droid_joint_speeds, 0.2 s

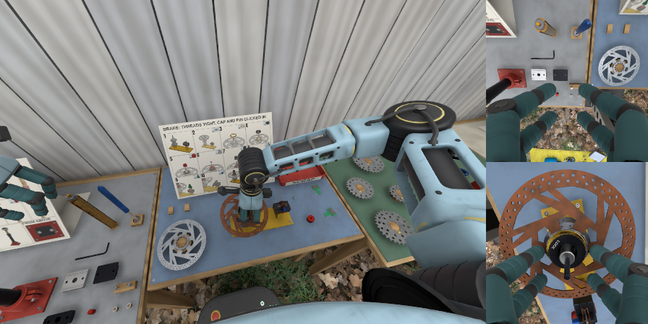R joints 93 36 -110 120 -97 73 -82, 366 -89 884, 0 0 -100, 97 -24 0, 49, tips 18 -32 131, 19 33 131, -19 32 131, -19 -32 131. L joints 148 82 -127 119 -74 104 -53, 369 352 1098, 0 0 -100, 0 -100 0, 24, tips 19 20 131, 19 -20 131, -19 -20 131, -19 20 131. Torso joints 707. Base. Camera 129 -15 1405, 64 -14 -76, -21 -98 0

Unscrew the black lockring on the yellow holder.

[0.07, -0.08, -0.01, 0.09, 0.04, 0.01, 2.34, 0.57, 0.000, 0.000, 0.000, 0.000, 0.000, 0.000, 0.000, 0.000, 0.000, 0.000, 0.000, 0.000, 0.03, -0.03, 0.03, -0.03, 0.04, 0.04, 0.00, 0.79, 0.000, 0.000, 0.000, 0.000, 0.000, 0.000, 0.000, 0.000, 0.000, 0.000, 0.000, 0.000, -0.021, 0.000, 0.000, 0.00]
